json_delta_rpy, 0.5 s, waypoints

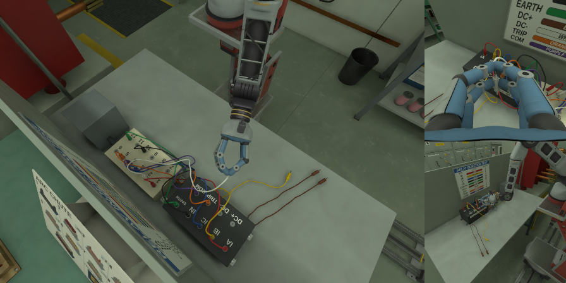R 666 406 230, 83 38 -41, 47 -87 13, 0, tips 18 -6 144, 18 2 145, -18 12 144, -18 -9 144. Base. Camera 862 500 830, -36 -28 -89, -64 77 1

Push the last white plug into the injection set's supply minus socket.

{"arm": {"position": {"x": 41.7, "y": 36.8, "z": 9.6}, "rotation": {"roll": 7.4, "pitch": -12.8, "yaw": -12.7}, "thumb": {"thumb_x": 0.2, "thumb_y": 30.9, "thumb_z": -21.0}, "index": {"index_x": 0.0, "index_y": -42.9, "index_z": -37.4}, "middle": {"middle_x": 0.0, "middle_y": -42.0, "middle_z": -30.6}, "ring": {"ring_x": 0.0, "ring_y": 42.0, "ring_z": -32.2}}}
